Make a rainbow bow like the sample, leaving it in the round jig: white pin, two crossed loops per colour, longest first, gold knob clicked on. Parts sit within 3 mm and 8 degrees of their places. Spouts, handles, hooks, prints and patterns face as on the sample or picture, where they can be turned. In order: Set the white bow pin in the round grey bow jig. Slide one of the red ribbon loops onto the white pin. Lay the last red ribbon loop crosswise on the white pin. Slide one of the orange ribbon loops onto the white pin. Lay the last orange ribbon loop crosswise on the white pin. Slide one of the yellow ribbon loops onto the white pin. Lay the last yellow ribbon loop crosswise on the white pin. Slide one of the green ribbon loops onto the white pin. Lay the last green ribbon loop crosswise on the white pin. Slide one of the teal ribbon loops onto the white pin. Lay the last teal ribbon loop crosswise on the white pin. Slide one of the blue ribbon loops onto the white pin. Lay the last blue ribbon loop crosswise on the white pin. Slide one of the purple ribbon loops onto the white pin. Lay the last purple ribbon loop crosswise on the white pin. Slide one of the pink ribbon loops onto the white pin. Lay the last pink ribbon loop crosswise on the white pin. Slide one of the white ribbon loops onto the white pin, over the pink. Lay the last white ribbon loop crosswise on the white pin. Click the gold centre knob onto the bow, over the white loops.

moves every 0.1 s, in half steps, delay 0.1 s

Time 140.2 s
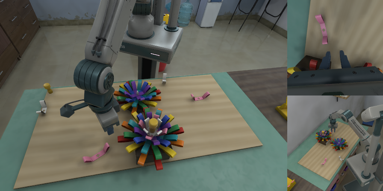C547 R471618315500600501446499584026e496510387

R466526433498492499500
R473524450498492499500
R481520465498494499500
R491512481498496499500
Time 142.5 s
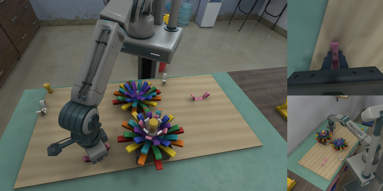C547 R464636301500600500440500580018e488536376

R507458517500486500500
R523442542500478500500
R536442567500472500500
R545446585502470501500
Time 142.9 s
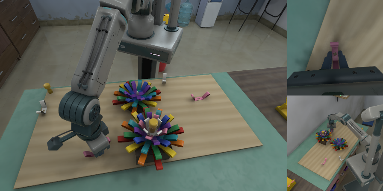C547 R467627307500600500431500572018e491520381

R547452592502472501500
R549460594502472501500
R550464597502470501500
R550464597500470500500
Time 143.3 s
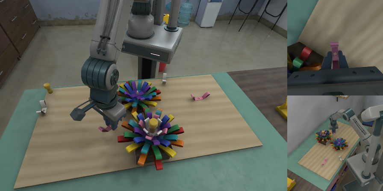C547 R476618324499600500419500558018e495504391

R550464597500472500500
R551468599502472501500e523436568
R552476597502470499500e522444565
R548488590502470499500
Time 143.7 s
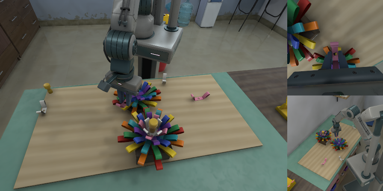C547 R486611344499600499408500540018e499489405

R541502579502472501500
R529520555500472500500
R516530530500474500500
R505524512500482500500
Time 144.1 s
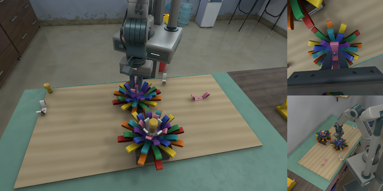C547 R495611361499600500402500519018e501482414

hold
hold
hold
R501506498
